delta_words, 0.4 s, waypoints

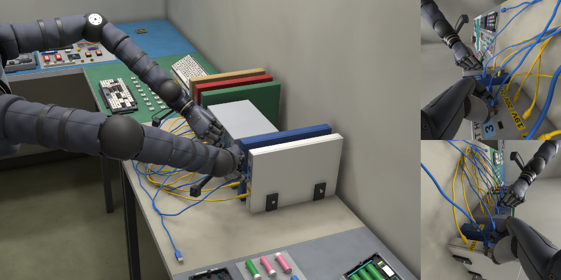R 102 850 1263, 65 70 31, -38 -6 92, 4, tips 18 34 124, 16 59 126, 7 45 62, -10 43 56, -22 42 51. L 36 850 1442, 70 69 18, -27 2 96, 2, tips 19 -36 124, 15 -62 127, 7 -45 63, -10 -43 56, -22 -42 51. Base. Camera 983, 0 50 86, 100 -1 0

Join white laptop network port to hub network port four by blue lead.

R left 14 up 14 near 6 cw 2 open 9t498494500i500506500m500499505r500499504l500500503 L left 15 up 14 near 3 ccw 1 open 8t498505500i499495499m500502505r500501504l500501502 B500500500
